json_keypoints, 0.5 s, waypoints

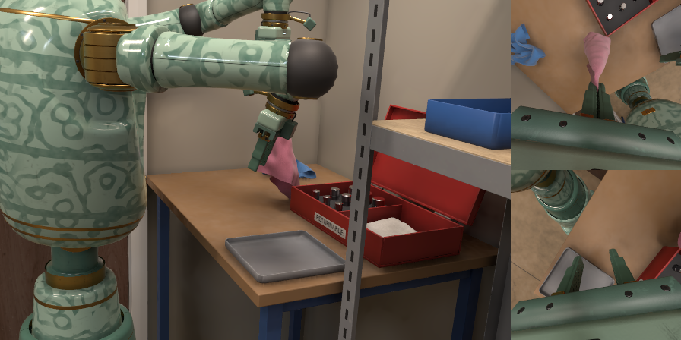R 372 -122 167, -24 24 -94, 69 73 1, 44. L 490 74 330, 0 0 -100, -72 -69 0, 2. Base. Camera -117 -1179 449, 40 88 -25, 91 -40 5
{"right": {"points": [401.2, -150.3, 279.8, 350.6, -145.2, 166.5, 394.3, -98.7, 167.0]}, "left": {"points": [490.4, 73.1, 450.1, 482.3, 66.1, 330.1, 498.1, 81.2, 330.1]}, "base": [0.0, 0.0, 0.000]}

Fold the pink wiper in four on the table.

{"right": {"points": [412.5, -169.7, 257.7, 357.8, -126.0, 155.1, 412.0, -92.8, 160.1]}, "left": {"points": [477.2, 70.8, 460.6, 471.9, 62.4, 340.6, 482.0, 79.8, 340.6]}, "base": [-0.2, -0.2, 0.000]}
